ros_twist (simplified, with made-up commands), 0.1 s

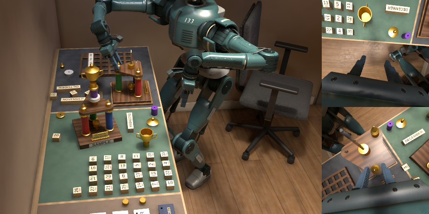R 431 -96 183, -27 33 -91, 77 63 0, 35. L 391 337 205, 11 -9 -99, -65 -76 -1, 54. Base. Camera 1368 1315 1202, -52 -60 -60, -77 63 4

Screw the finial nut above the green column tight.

right_twist: {linear: {x: 0.011, y: -0.006, z: -0.001}, angular: {x: -0.44, y: -0.38, z: -0.01}}
right_gripper: {position: 0.035}
left_twist: {linear: {x: 0.000, y: 0.000, z: 0.000}, angular: {x: 0.00, y: 0.00, z: 0.00}}
left_gripper: {position: 0.054}
cmd_vel: {linear: {x: 0.000, y: 0.000}, angular: {z: 0.00}}
